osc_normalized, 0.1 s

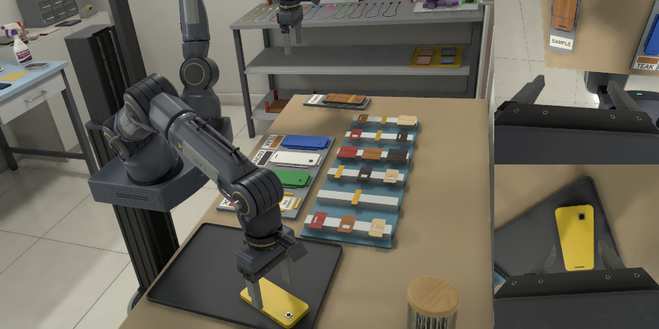R 562 -511 41, 0 0 -100, -39 -92 0, 74. L 332 383 229, 0 0 -100, 1 -100 0, 110. Base. Camera 866 -1118 712, -40 77 -50, 91 38 -14

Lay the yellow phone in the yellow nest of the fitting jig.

[0.002, -0.001, -0.031, 0.000, 0.000, 0.000, -0.34, 0.000, 0.000, 0.000, 0.000, 0.000, 0.000, -1.00, 0.000, 0.000, 0.000]
